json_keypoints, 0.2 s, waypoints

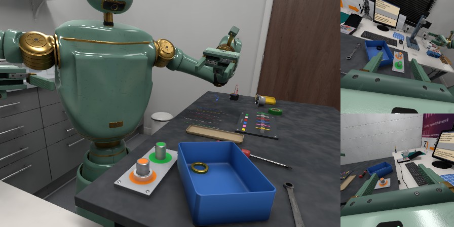R 477 -281 217, 86 51 -7, 52 -85 9, 110. L 498 189 238, 50 -81 -30, -82 -56 11, 76. Camera 969 -240 310, -80 50 -32, 52 86 5
{"right": {"points": [374.6, -342.6, 225.3, 443.9, -226.0, 210.9, 510.9, -336.8, 222.8]}, "left": {"points": [437.3, 286.4, 274.8, 458.4, 162.7, 243.7, 537.4, 216.2, 232.8]}}

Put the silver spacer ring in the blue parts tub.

{"right": {"points": [374.8, -342.7, 225.2, 444.1, -226.0, 210.8, 511.2, -336.7, 222.8]}, "left": {"points": [436.8, 229.9, 264.6, 468.7, 111.4, 224.2, 541.1, 173.5, 213.3]}}
